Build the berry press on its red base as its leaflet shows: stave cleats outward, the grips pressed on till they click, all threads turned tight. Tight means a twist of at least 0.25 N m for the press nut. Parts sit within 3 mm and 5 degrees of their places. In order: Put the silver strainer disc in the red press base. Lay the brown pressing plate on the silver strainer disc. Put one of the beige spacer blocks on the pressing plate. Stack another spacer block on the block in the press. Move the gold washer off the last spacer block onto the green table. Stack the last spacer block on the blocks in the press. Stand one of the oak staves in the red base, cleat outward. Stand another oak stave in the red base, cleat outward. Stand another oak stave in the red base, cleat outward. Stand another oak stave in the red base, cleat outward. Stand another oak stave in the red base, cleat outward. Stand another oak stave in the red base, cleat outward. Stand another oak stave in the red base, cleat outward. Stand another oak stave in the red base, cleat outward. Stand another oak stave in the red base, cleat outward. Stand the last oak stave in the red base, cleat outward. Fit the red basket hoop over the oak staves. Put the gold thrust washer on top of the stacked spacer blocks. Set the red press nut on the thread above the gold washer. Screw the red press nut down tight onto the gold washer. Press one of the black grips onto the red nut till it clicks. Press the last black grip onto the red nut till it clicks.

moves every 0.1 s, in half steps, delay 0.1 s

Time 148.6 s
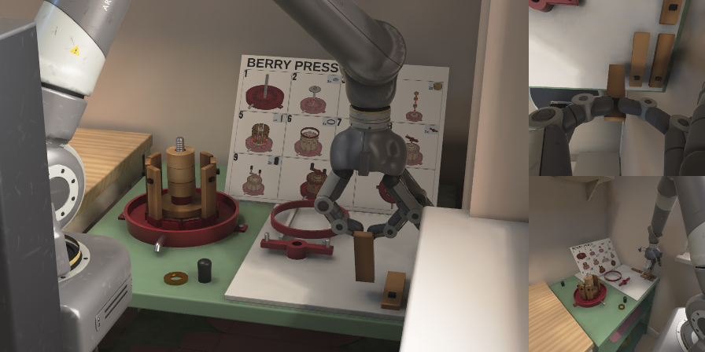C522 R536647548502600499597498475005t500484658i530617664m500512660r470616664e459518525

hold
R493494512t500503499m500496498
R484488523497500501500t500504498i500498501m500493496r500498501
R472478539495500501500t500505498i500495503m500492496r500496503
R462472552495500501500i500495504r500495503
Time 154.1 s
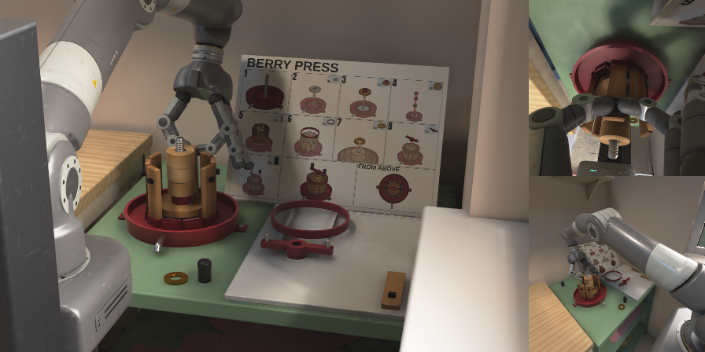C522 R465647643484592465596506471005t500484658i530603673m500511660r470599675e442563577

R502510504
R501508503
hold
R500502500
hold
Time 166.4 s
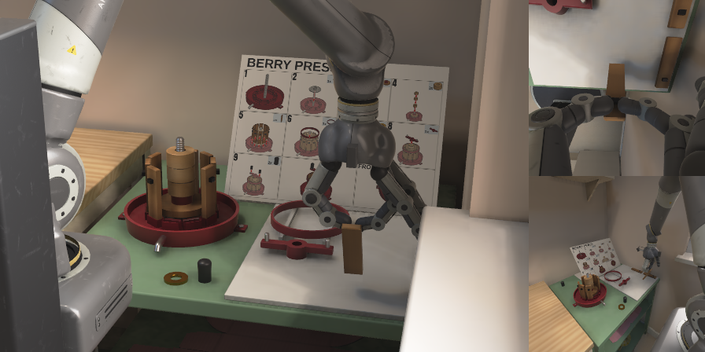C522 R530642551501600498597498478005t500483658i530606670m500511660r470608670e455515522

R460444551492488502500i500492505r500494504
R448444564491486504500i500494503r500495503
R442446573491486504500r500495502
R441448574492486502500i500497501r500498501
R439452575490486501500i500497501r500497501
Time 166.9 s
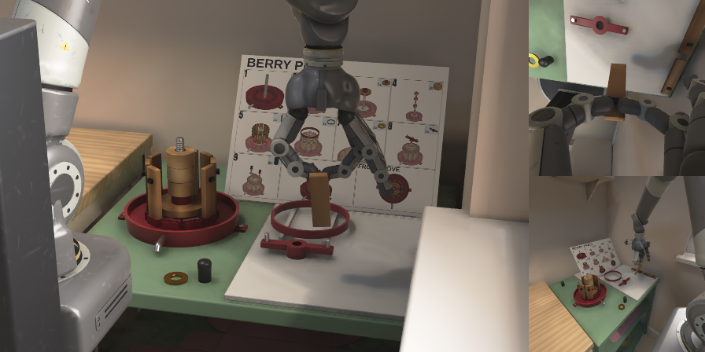C522 R516626568501600491600498490005t500483658i530597675m500511660r470599674e445512522

R438456577489486503500r500496501
R438458577491486504500
R438460577492486502500
R438462577490488501500
R437464579490488501500
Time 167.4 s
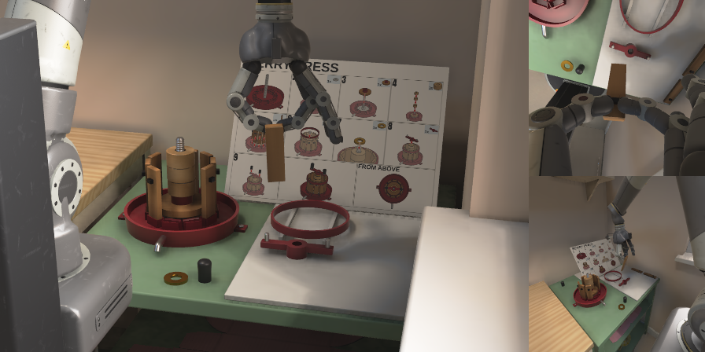C522 R499615589502598482600499503005t500483658i530595676m500511660r470595676e440514528

R437466581490486501500
R436470580492486502500
R434472579493486500500
R434476579491486499500
R433480581491486499500
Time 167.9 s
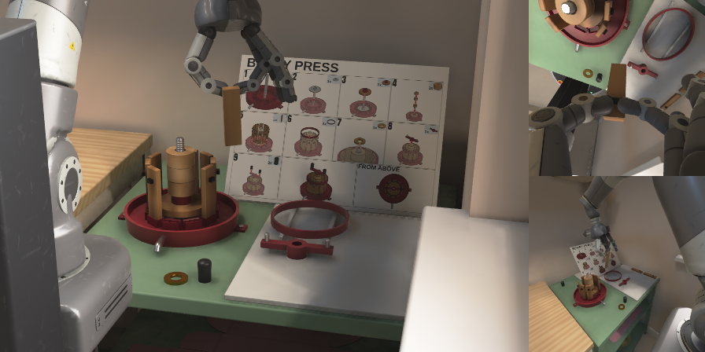C522 R481606611505596474599499516005t500483658i530595676m500511660r470595675e436520541

R433484584491486499500
R433490584491486499500
R433500581491486499500
R436514580491486499500
R440530573491488499500
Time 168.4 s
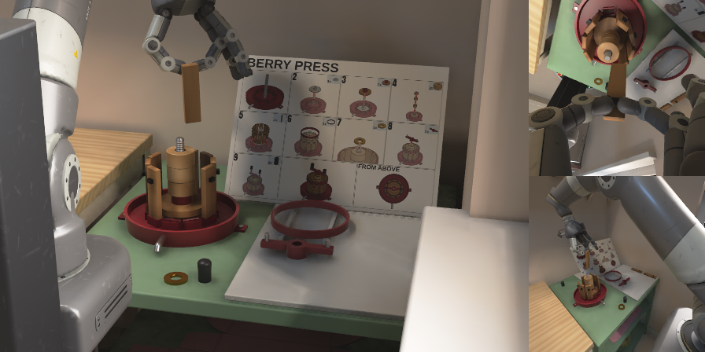C522 R462604633510594467596500529005t500483658i530595676m500511660r470595675e431535560

R455548555494488499500
R472558535494490499500
R487560518496494500500
R497564510498496499500
R501562503
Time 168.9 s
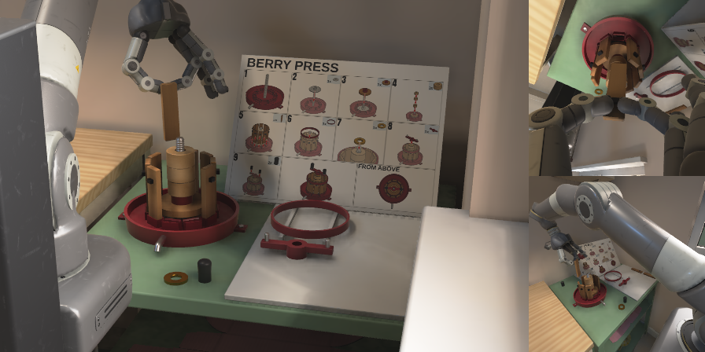C522 R455620642514592463593501536005t500483658i530595676m500511660r470595675e428548571

R501558498
R503558499
R500556500
R500554500
R500550500
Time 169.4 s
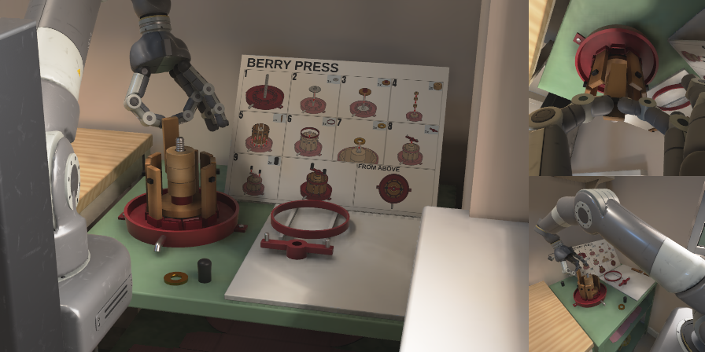C522 R455636642514592463593501537005t500483658i530595676m500511660r470595675e428551573

R500546500
R500540500
R500524500
hold
hold
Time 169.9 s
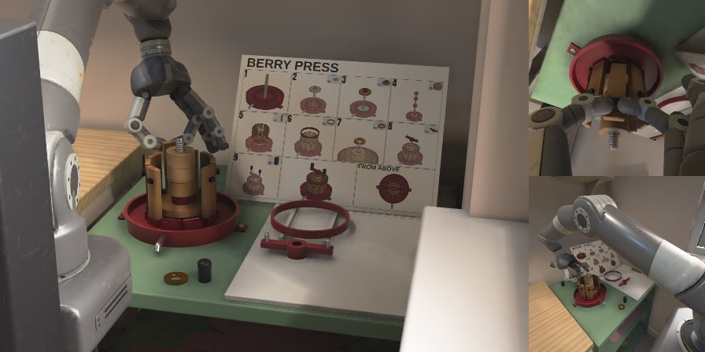C522 R455644642514592463593501537005t500483658i530595676m500511660r470595675e428554574

hold
R503498499499502506500
R503498499497502510500
R503502499
R500506500
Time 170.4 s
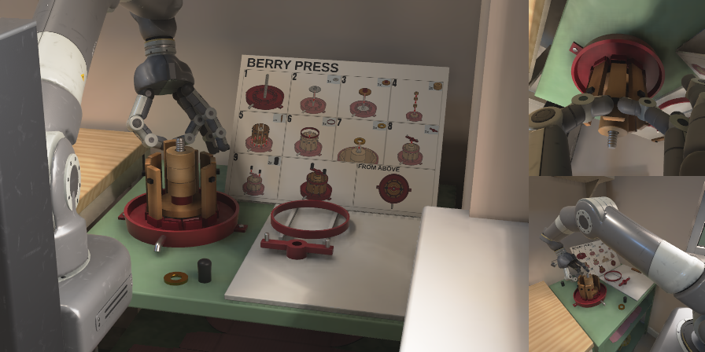C522 R455644642510592461593505536005t500483658i530595676m500511660r470595675e430555575

R500508500
R500512500
R500512500
R499510502
R498510503
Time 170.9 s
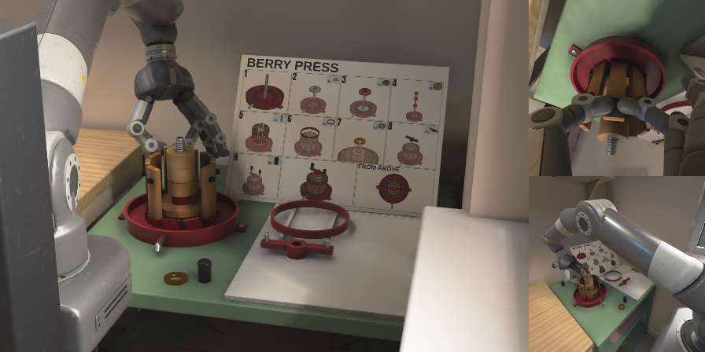C522 R455647642510592461593505536005t500483658i530595676m500511660r470595675e430556576

R498510503
R498510503
R500508504
R501506503
hold
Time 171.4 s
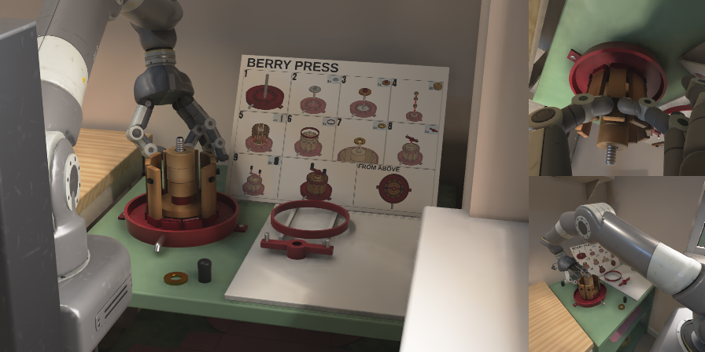C522 R455649643510592461593505536005t500483658i530595676m500511660r470595675e430559577

hold
Rt500503498m500496498
R500498500t500499500m500499500
Rt500498500m500502500
R500496500t500497500m500503500
R497486505t500494500i500505497m500507500r500505498
R496470511t500497500i500516492m500507500r500515492
R499444509500496500500i500517490r500517491
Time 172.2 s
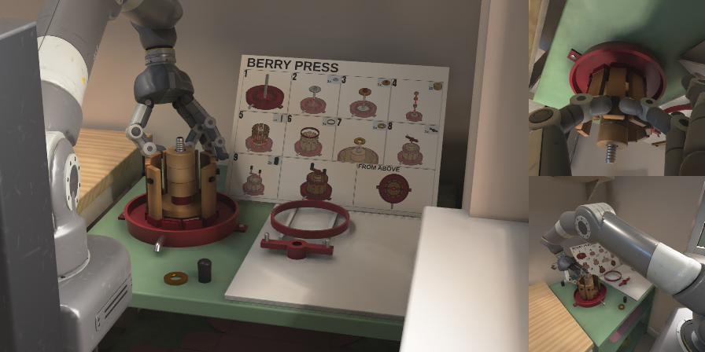C522 R454647644510592462593505536013t500479658i530598674m500516660r470598674e430559577

R510424499502490501500i500516490r500516490
R537422478504486500500i500514489r500514490
R563438456504482500500i500511492r500511491
R581464446506480501500i500507494
R587486440506480501500i500503497r500504497
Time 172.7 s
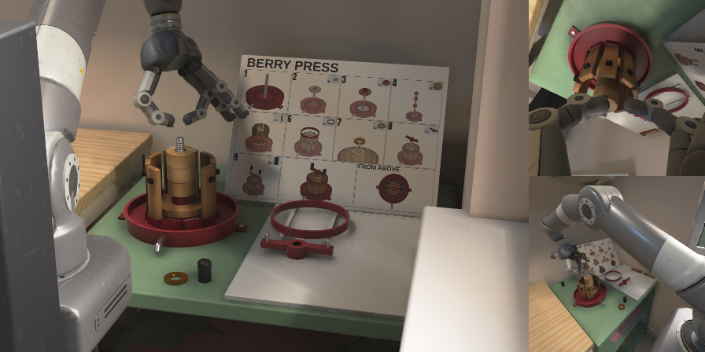C522 R464630639514593467588504547018t500479658i530623658m500519660r470622659e433543566

R588500439504480500500e535444446
R590508440504480500500
R589516441506480501500i500503497
R587522440506480501500i500503497
R587524440506480501500i500503497
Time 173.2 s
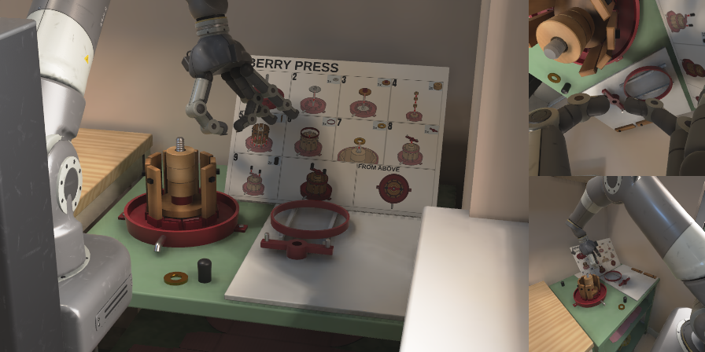C522 R489632623518595475577502564018t500479658i530618662m500519660r470625657e443530553

R589526441506480501500i500503497
R586530442506480501500
R586532442506480501500
R586532442506480501500
R586534442505480503500
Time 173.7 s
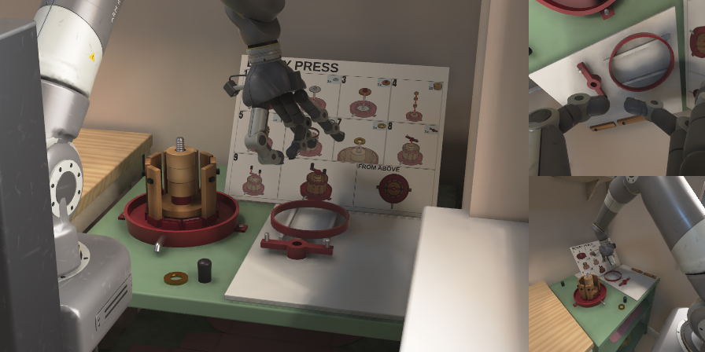C522 R513640607520597484563500578018t500479658i530616665m500519660r470625657e453527544

R586536442505480503500
R586536442505480503500
R585536444507480504500i500506495
R585538444507480504500
R586540442505480503500
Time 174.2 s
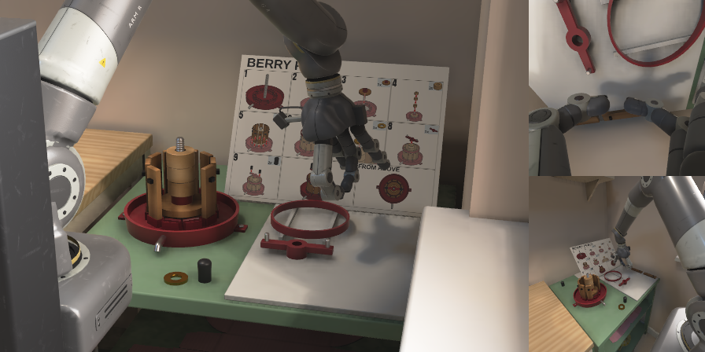C522 R537650591519598492546498589018t500479658i530617664m500519660r470625657e467529537

R585540444505480503500i500505496
R583540443505480503500i500505496
R582540444505480503500i500505496
R570544453505484503500i500504496
R552548464503488502500
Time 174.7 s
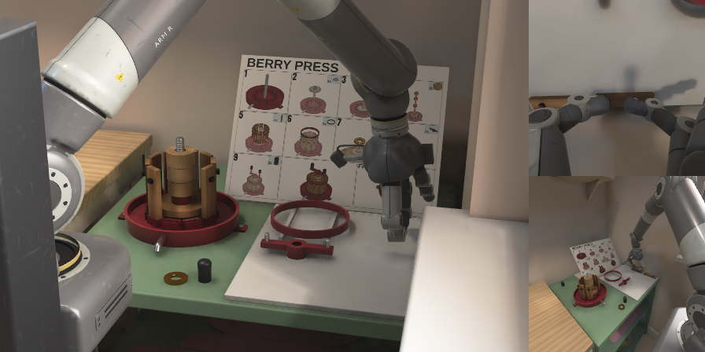C522 R560662576515599500529496596018t500479658i530623659m500519660r470625657e485538529

R528530480i500503497
hold
R500498500501500498500i500505496
hold
R500502500t500504500i500502498m500496500
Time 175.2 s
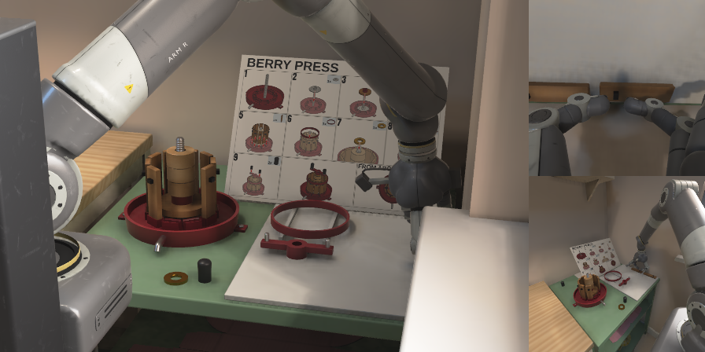C522 R565667573515599501525495597018t500479658i530624658m500519660r470625657e489540528

R499506502t500505500m500495500
R499512502t500505500m500495500
R500514500t500504500m500495500
R500510500t500504500m500495500
R500506500t500504500m500495500
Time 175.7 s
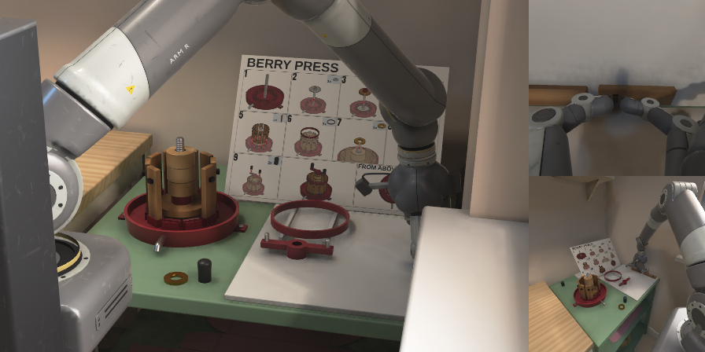C522 R565670573515599501525495597006t500484658i530625657m500513660r470625657e489542528

Rt500504499m500495500
R500502500t500500499m500499499
Rt500501498i500496503m500496498r500498502
Ri500493506m500496497r500495505
Rt500502499i500493506m500496498r500493506
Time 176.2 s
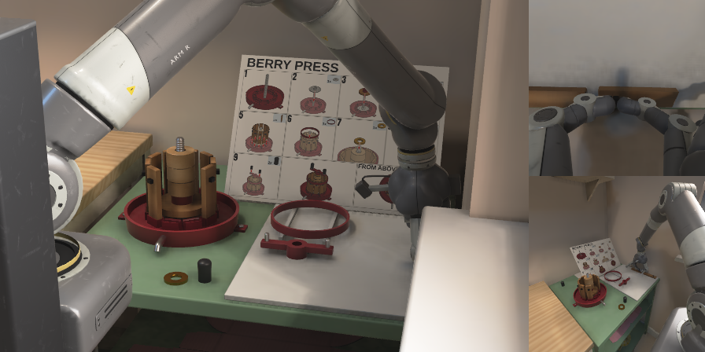C522 R565670573515599501525495597002t500486658i530621660m500510660r470622659e489542528

Ri500492506r500493505
Ri500492506r500494505
Ri500492505r500494504
R496500500i500493505r500494504
R480496502i500494503r500497502
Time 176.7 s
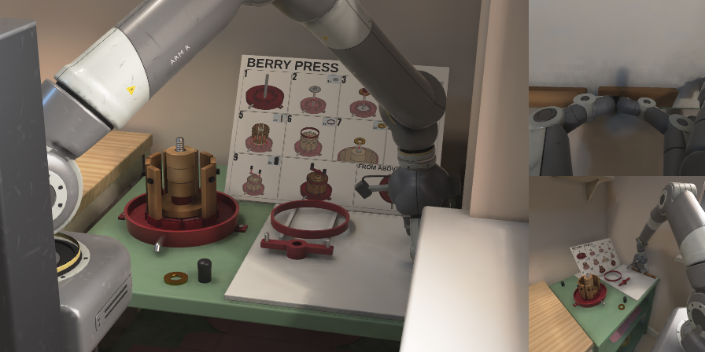C522 R565670573515599501525495597001t500486658i530609669m500510660r470611667e489542528

R463492503i500496502r500496502
R445492507
R432496508r500496502
R424500510
R427500510e468472499
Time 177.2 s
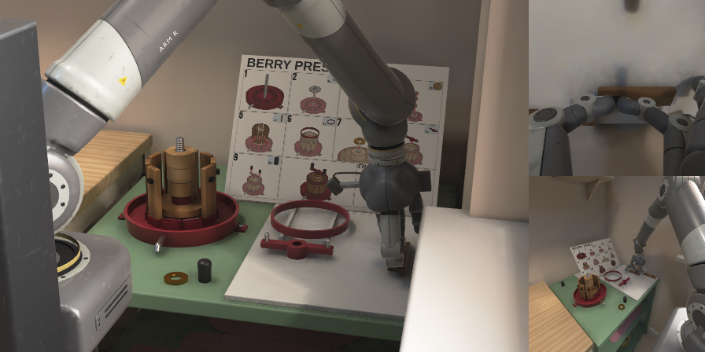C522 R549669575515599502525495597001t500486658i530605671m500510660r470607670e481534529

R438502507e475480499
R453506504e479486504
R473506502
hold
R500500500
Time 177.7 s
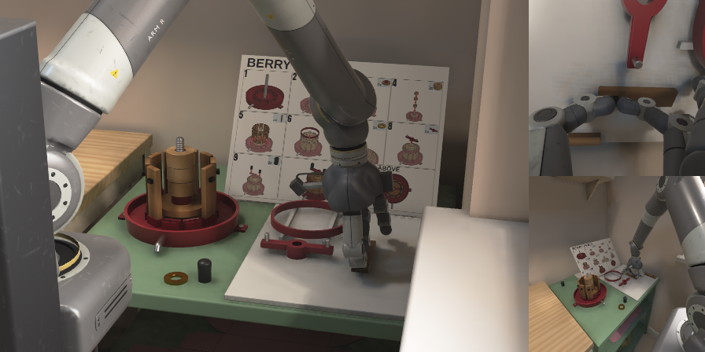C522 R539670576515599502525495597001t500486658i530605671m500510660r470606670e476530530

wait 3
Rt500501499m500498499
R500498500t500499500m500499500
Rt500498500m500502500
R500496500t500497500m500503500
R500486500502508501500t500494500i500505497m500508500r500504497
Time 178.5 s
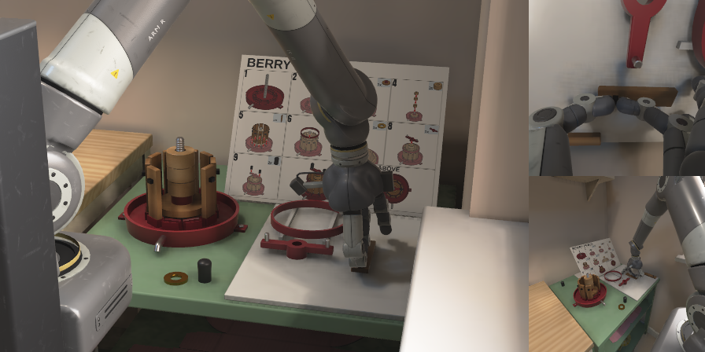C522 R539670576515599501525495597003t500484658i530605671m500510660r470606670e476530530

R500476500501520503500t500494500i500511493m500509500r500511493
R500474500500542504500i500514490r500512492
R501478503501562505500i500511492r500511492
R502482501501568505500i500508493r500508494
R503482499503570507500i500505496
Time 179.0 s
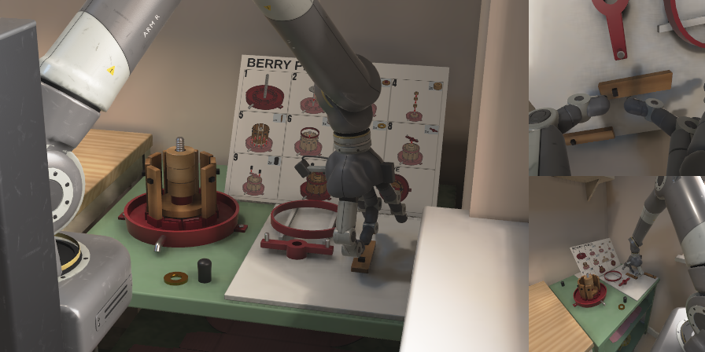C522 R539664576512599498558495581018t500479658i530620661m500520660r470620661e472529532

R500482500503570507500i500504497r500503497
R501484498504568505500
R501494498504568505500
R501502498505570503500
R501512498505570503500
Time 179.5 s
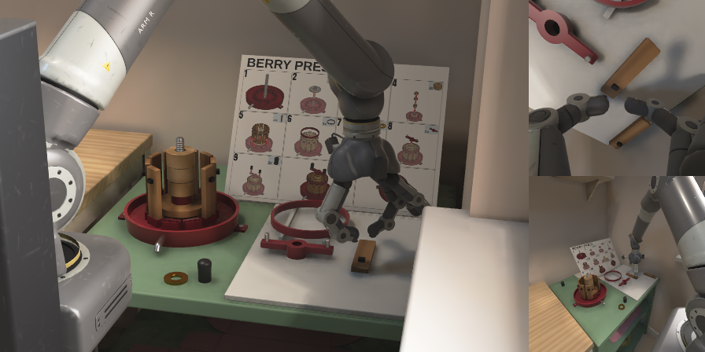C522 R539660576504600496596497526019t500478658i530625657m500520660r470624657e471531536

R501518498506566501500
R501528498506554501500
R500534500504540500500
R500522500503522499500
R500506500
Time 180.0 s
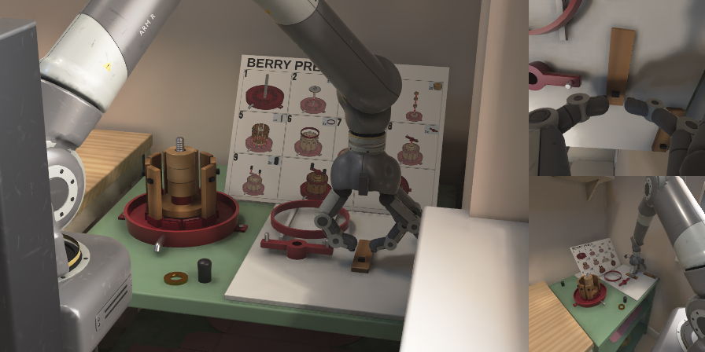C522 R539667576501600499597498475019t500478658i530625657m500520660r470624657e472534540

hold
hold
R500508500t500504500m500496500
R499514497t500505500m500495500
R499514497t500505500
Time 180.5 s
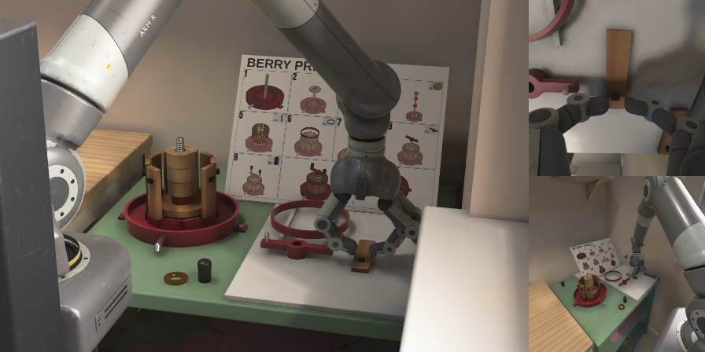C522 R539668575502600500597498474016t500480658i530625657m500518660r470624657e472535540

R500510500t500504500m500495500
Rt500503500m500495500
R500502500t500503500m500495500
Rt500500499m500499499
Ri500495504m500498498r500496504
R500502500i500493506r500494505
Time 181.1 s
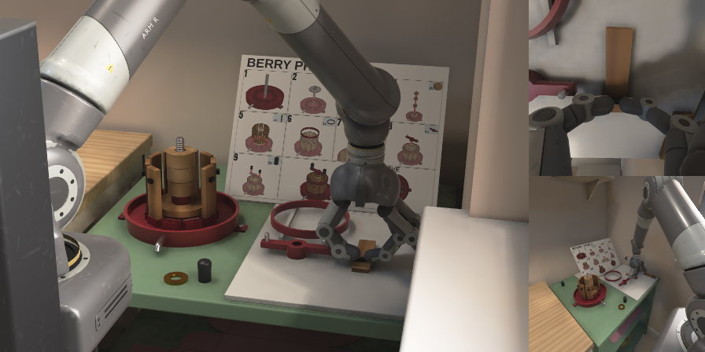C522 R539670575502600500597498474007t500484658i530625657m500513660r470624657e473535541

Rt500502499i500493506m500497499r500493506
Ri500492506r500492506
Rr500493505
Ri500496503r500494504
Ri500497502
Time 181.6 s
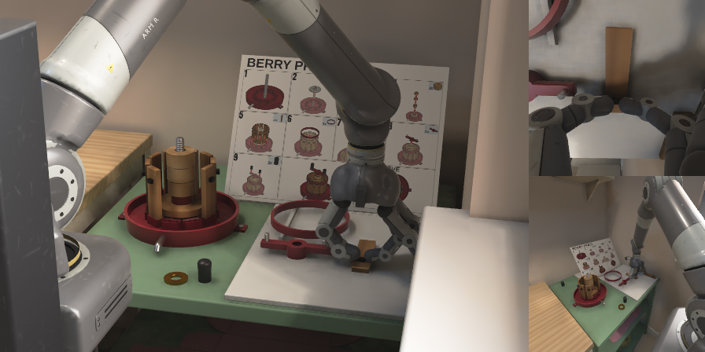C522 R539670575502600500597498474006t500484657i530613666m500512660r470614665e473535541

R500498500
R500492500
R500482500
R500472500
R500464500
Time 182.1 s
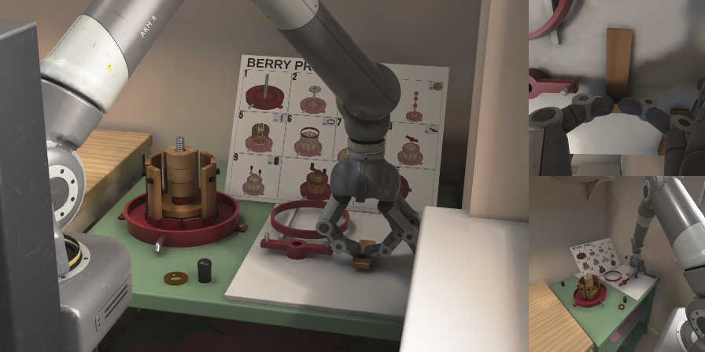C522 R539666575502600500597498475005t500484658i530611667m500512660r470611667e471533540

R500456500
R500452500
R498452499
R499458502
R500464500
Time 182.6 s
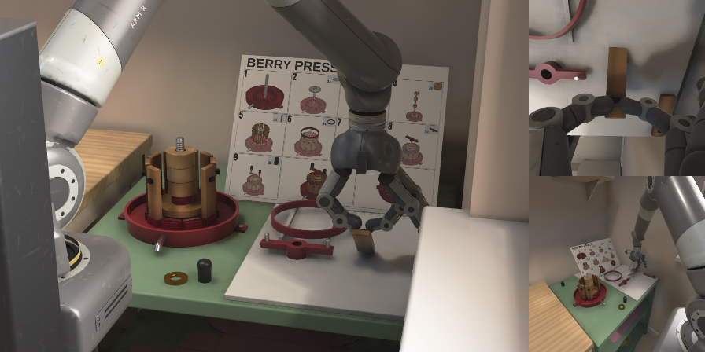C522 R539654575502600500597498474005t500484658i530611667m500512660r470611667e467528536

R500468500
R500472500
R502478501
R502482501
R500490500
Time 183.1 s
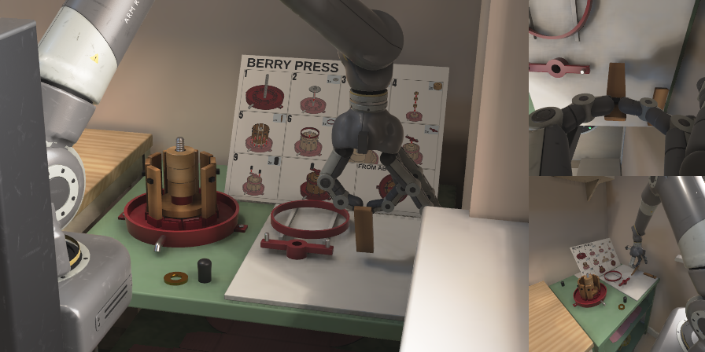C522 R539647575502600500597498474005t500484658i530611667m500512660r470611667e465526534

hold
hold
R497494501499492502500t500502499m500496498
R493484503497484501500t500504498i500496503m500493497r500495503
R488472504496474500500i500492505m500493496r500492505
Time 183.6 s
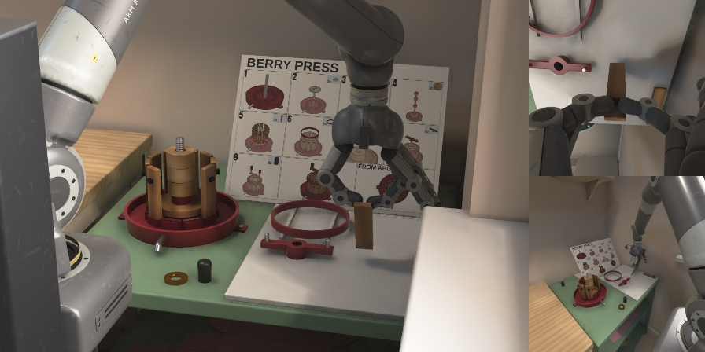C522 R539645575502600499598498480005t500484658i530610668m500512660r470610668e464525534

R484462507495462501500t500505498i500492505r500492505
R473458510493452500500i500493504m500492496r500492505
R461460514493446500500i500494503r500492504
R450462517491444499500
R446468516491444499500i500496502r500495502
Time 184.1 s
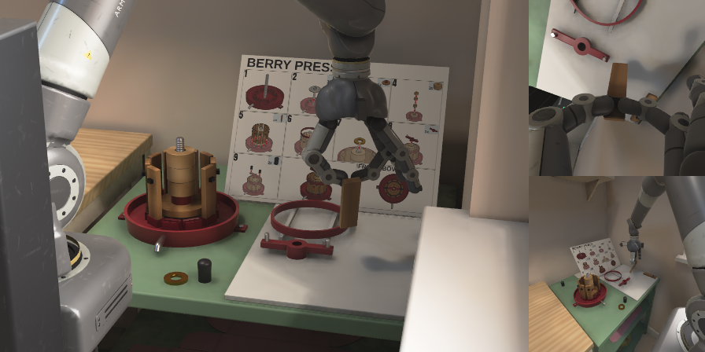C522 R530635578504600494597498526005t500484658i530599674m500512660r470598675e457520530

R444474520491444499500i500496502m500493496
R444478520492444498500
R441482521493444496500
R439484520493444496500
R439488520493444496500
